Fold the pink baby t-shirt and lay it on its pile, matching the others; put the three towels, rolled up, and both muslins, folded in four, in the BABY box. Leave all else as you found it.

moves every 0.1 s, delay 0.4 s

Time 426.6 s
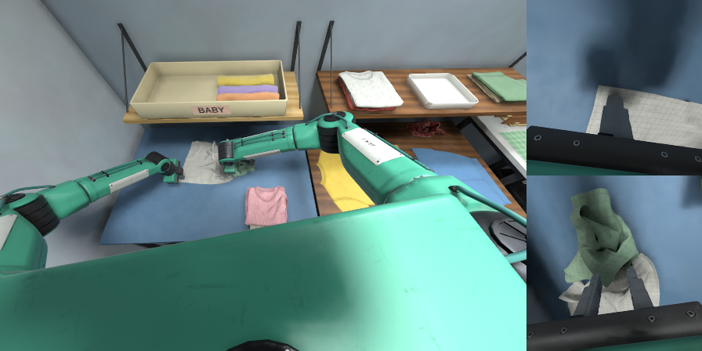C560 R461680370489593534501534406035e553594341 L396702363503598522497479598000e364597278

hold
R503500502499500500492
R509507513496500498500
R515514524493500497493e495500500
R514518525493500498500
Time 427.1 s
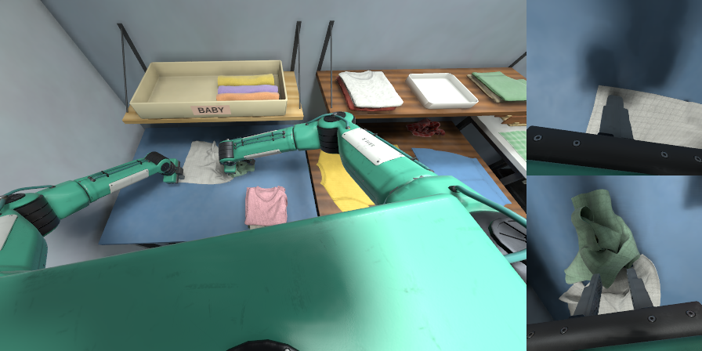C560 R462681370489593534501534406035e553594340 L396702363503598522497479598000e364597278

R511518520495500499500
R507520512
R503520508
R502521504500500500500
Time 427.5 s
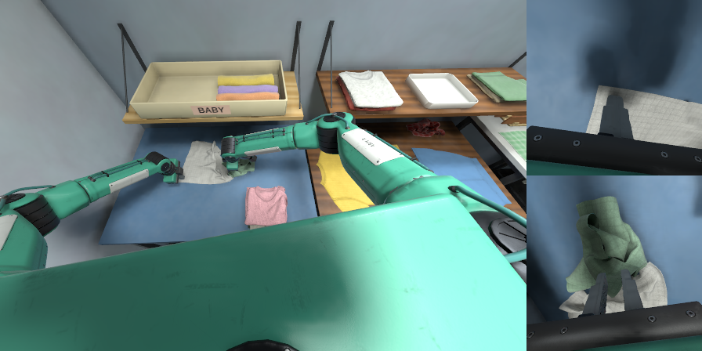C560 R465684376491595529501529404020e553594341 L396702363503598522497479598000e364597278

R502520502
R501513500
hold
hold
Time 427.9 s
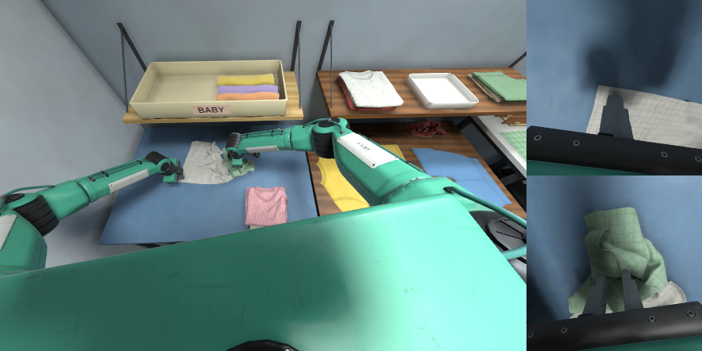C560 R468693383492597524502524403020e550598338 L396701363503598521497479598000e364597278

hold
hold
R513502501
R524502503500500499500
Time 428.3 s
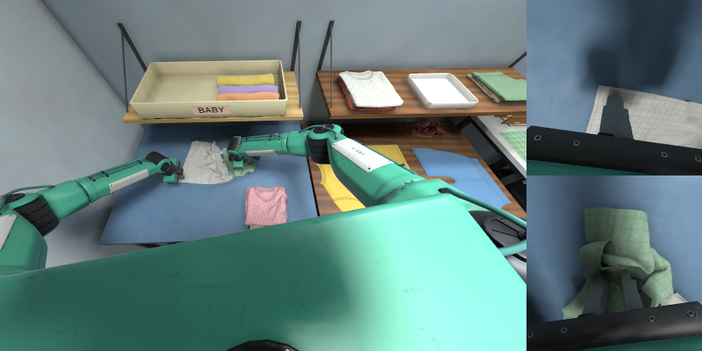C560 R468699384492597524502524403020e547602336 L396701363503598522497478598000e364597278

R529502505500501498500e518496503
R529502504e517495504
R529502504501500498500
R530501504
R530502504500500498500
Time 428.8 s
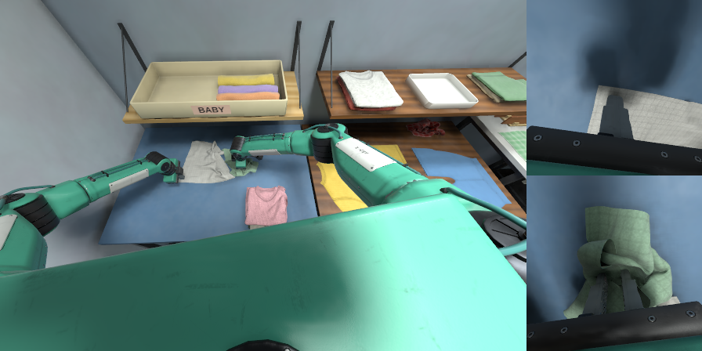C560 R473699385493597524502524403020e552601337 L396701363503598522497479598000e364597278

R530502504
R529501503500500498500
R530501504
R529501504500500498500
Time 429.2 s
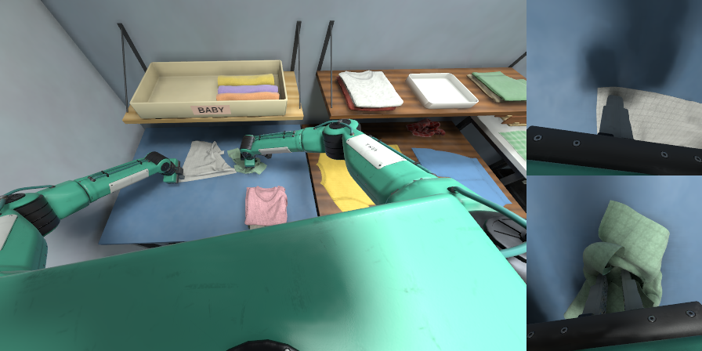C560 R484699386495597524502525403020e560599339 L396702363503598522497479598000e364597278

R529501504500501498500e515495500
R529501503500501498500
R528501503500500498500
R518500502
